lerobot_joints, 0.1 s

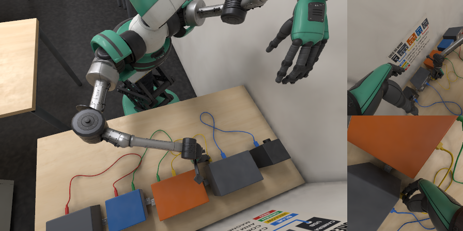R joints 108 56 -100 93 -81 58 -19, 640 -188 798, 53 70 -47, -29 -37 -88, 3, tips 18 57 118, 22 76 128, 4 73 127, -9 33 68, -20 34 62. L joints 130 5 -46 46 81 -97 -5, 593 -11 1220, 4 -7 -100, -61 79 -8, 96, tips 15 12 123, 21 -106 124, 4 -106 125, -13 -107 122, -28 -104 102. Torso joints 127. Base. Camera 581 -434 1516, -25 36 -90, 75 66 6
{"right_j1.pos": 108.3, "right_j2.pos": 56.3, "right_j3.pos": -99.7, "right_j4.pos": 93.1, "right_j5.pos": -81.2, "right_j6.pos": 57.9, "right_j7.pos": -18.8, "right_grip.pos": 3, "right_thumb_x.pos": 18.3, "right_thumb_y.pos": 56.7, "right_thumb_z.pos": 118.4, "right_index_x.pos": 22.0, "right_index_y.pos": 75.5, "right_index_z.pos": 128.4, "right_middle_x.pos": 3.8, "right_middle_y.pos": 73.1, "right_middle_z.pos": 127.2, "right_ring_x.pos": -9.3, "right_ring_y.pos": 32.9, "right_ring_z.pos": 67.9, "right_little_x.pos": -19.6, "right_little_y.pos": 33.8, "right_little_z.pos": 61.7, "left_j1.pos": 130.3, "left_j2.pos": 5.1, "left_j3.pos": -46.4, "left_j4.pos": 45.6, "left_j5.pos": 81.0, "left_j6.pos": -97.2, "left_j7.pos": -5.5, "left_grip.pos": 100, "left_thumb_x.pos": 15.1, "left_thumb_y.pos": 12.0, "left_thumb_z.pos": 123.1, "left_index_x.pos": 21.1, "left_index_y.pos": -105.7, "left_index_z.pos": 124.2, "left_middle_x.pos": 4.0, "left_middle_y.pos": -106.2, "left_middle_z.pos": 125.3, "left_ring_x.pos": -12.5, "left_ring_y.pos": -106.9, "left_ring_z.pos": 121.5, "left_little_x.pos": -28.1, "left_little_y.pos": -104.4, "left_little_z.pos": 102.2, "t1.pos": 127.4, "forward.pos": 0.0, "left.pos": 0.0, "turn_left.pos": 0.0}

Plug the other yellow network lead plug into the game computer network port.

{"right_j1.pos": 107.9, "right_j2.pos": 55.6, "right_j3.pos": -99.1, "right_j4.pos": 91.2, "right_j5.pos": -80.0, "right_j6.pos": 58.7, "right_j7.pos": -19.8, "right_grip.pos": 0, "right_thumb_x.pos": 20.7, "right_thumb_y.pos": 73.6, "right_thumb_z.pos": 107.6, "right_index_x.pos": 21.2, "right_index_y.pos": 57.0, "right_index_z.pos": 125.2, "right_middle_x.pos": 4.3, "right_middle_y.pos": 65.5, "right_middle_z.pos": 125.2, "right_ring_x.pos": -9.5, "right_ring_y.pos": 32.9, "right_ring_z.pos": 67.4, "right_little_x.pos": -19.0, "right_little_y.pos": 34.0, "right_little_z.pos": 61.8, "left_j1.pos": 130.4, "left_j2.pos": 4.8, "left_j3.pos": -46.5, "left_j4.pos": 45.3, "left_j5.pos": 80.9, "left_j6.pos": -97.2, "left_j7.pos": -5.5, "left_grip.pos": 100, "left_thumb_x.pos": 15.1, "left_thumb_y.pos": 12.0, "left_thumb_z.pos": 123.1, "left_index_x.pos": 21.1, "left_index_y.pos": -105.7, "left_index_z.pos": 124.2, "left_middle_x.pos": 4.0, "left_middle_y.pos": -106.2, "left_middle_z.pos": 125.3, "left_ring_x.pos": -12.5, "left_ring_y.pos": -106.9, "left_ring_z.pos": 121.5, "left_little_x.pos": -28.1, "left_little_y.pos": -104.4, "left_little_z.pos": 102.2, "t1.pos": 127.4, "forward.pos": 0.1, "left.pos": -0.1, "turn_left.pos": 0.0}
